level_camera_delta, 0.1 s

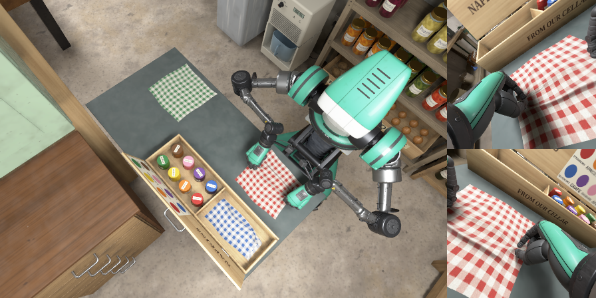R 214 1250 416, 10 99 -11, -72 0 -69, 0, tips 15 37 124, 17 54 124, 6 44 74, -10 40 66, -21 39 59. L 342 1250 272, -9 99 11, 76 0 64, 0, tips 16 -37 122, 17 -52 123, 7 -45 63, -10 -43 56, -22 -42 51. Base. Camera 1264, 4 93 37, 100 -5 0

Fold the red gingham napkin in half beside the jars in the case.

R500501500t502519493i503483493m500500497r500500497l501500497 L500501500500500500500t500486495i502513495m500500500r500499499l500500500 B500500500
